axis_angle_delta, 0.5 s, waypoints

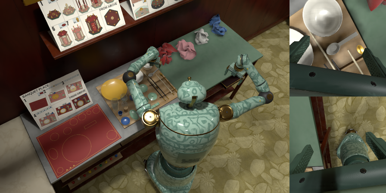R 417 -408 229, 1 0 -100, -78 -62 -1, 110. L 676 151 119, 26 -7 -96, -27 -96 0, 110. Base. Camera -567 387 1627, 53 -8 -84, -10 -99 3

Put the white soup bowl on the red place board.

right position: 0.0 0.0 0.0; rotation: 0.75 0.65 -0.13 0.3
left position: 7.7 3.2 -1.6; rotation: -0.21 -0.75 -0.63 4.9
base: 0.0 -0.1 0.0
